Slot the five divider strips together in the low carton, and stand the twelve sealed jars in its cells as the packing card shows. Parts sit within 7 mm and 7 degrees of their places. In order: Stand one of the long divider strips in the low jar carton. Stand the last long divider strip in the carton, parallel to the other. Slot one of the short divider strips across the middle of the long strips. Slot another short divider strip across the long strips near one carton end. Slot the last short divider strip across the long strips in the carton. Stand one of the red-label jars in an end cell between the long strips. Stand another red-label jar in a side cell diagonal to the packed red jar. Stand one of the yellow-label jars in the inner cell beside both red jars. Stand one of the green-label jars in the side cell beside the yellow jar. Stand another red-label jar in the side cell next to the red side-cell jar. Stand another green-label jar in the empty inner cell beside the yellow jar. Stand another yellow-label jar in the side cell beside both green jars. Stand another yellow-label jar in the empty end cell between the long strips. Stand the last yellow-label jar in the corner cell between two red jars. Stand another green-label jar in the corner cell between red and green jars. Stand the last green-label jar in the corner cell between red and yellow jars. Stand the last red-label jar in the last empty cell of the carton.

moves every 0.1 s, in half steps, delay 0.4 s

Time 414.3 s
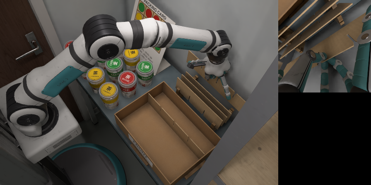C559 R577724406517598513578479558005t500496643i613463629m508511645r492511645l389464629e475628370

R408502432497500505500
R408508432497500505500
R408516436494500503500
R410526436494500503500
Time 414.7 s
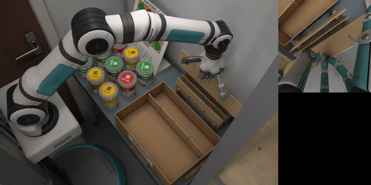C559 R564715397507600505580491560005t500496643i613463629m508511645r492511645l389464629e469620368

R413534437497500505500
R413538437497500505500
R413540437
R415538437496500503500
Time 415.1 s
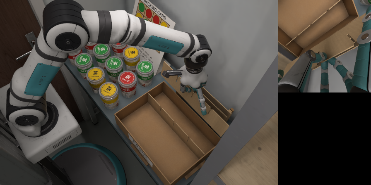C559 R545718382505600503580494560005t500496643i613463629m508511645r492511645l389464629e456608361

R422534444
R432530452496500503500
R448522465
R467514476498500502500
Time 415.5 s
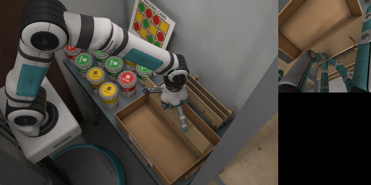C559 R527726369503600501580497560005t500496643i613463629m508511645r492511645l389464629e446602356

R483506487
hold
hold
R500498500
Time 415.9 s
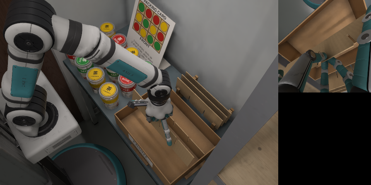C559 R514732359502600499580499560005t500496643i613463629m508511645r492511645l389464629e440599353

hold
hold
R498498498502500498500
R498500498505500493500
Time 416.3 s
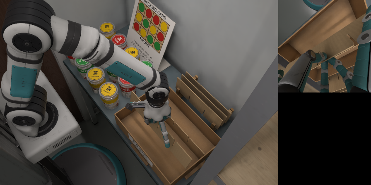C559 R513733358501600499580500560005t500496643i613463629m508511645r492511645l389464629e440599353

R498500498506500491500
R495500497508500490500
R497500496508500488500
R498500498508500488500
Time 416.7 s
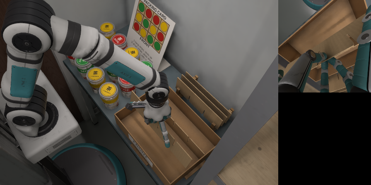C559 R513733359502600500580498560005t500496643i613463629m508511645r492511645l389464629e440598353

R498498498506500491500
R497498496505500493500
hold
hold
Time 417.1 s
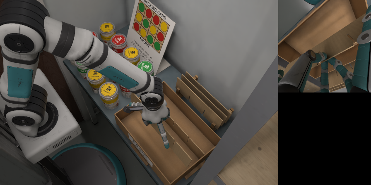C559 R513733358510599506579489560005t500496643i613463629m508511645r492511645l389464629e437597351

hold
R498510500502498498500
R496524501
R496538499
